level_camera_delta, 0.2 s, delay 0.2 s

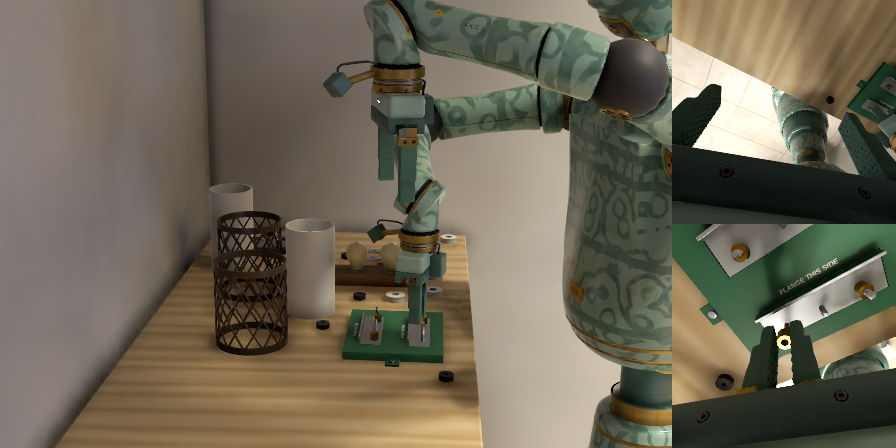R 140 630 1620, 0 100 0, 37 0 93, 13. L 79 314 1285, 0 100 0, -16 0 99, 110. Base. Camera 1593, 0 28 96, 100 0 0

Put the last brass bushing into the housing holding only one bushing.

R507505498500500500494 L500500500 B500500500
